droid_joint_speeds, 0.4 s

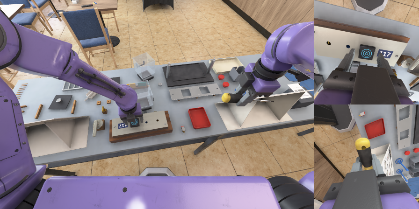R joints 133 78 69 126 -25 -128 4, 378 -300 318, 0 0 -100, 100 0 0, 32. L joints 142 1 24 123 -29 -31 -110, 389 118 109, 0 0 -100, -18 98 0, 68. Torso joints 840. Base. Head 0 57. Camera 119 0 682, 54 0 -84, 0 -100 0

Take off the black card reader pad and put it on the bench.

[0.00, 0.00, 0.00, 0.01, 0.00, 0.00, 0.01, 0.77, -0.06, -0.07, -0.03, -0.01, -0.06, 0.12, 0.02, 0.27, 0.000, 0.000, 0.000, 0.000, 0.00, 0.00]
